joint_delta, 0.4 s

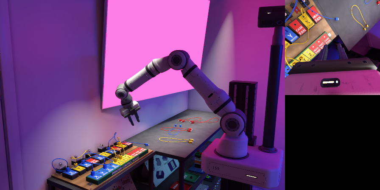R joints 82 38 87 -27 68 53, 46 -573 218, -44 10 -89, -75 50 43, 31. Torso joints 557. Base. Camera 1327 251 654, -84 -51 -18, -52 86 0

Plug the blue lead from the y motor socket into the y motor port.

R528503501488528331500 B500500500
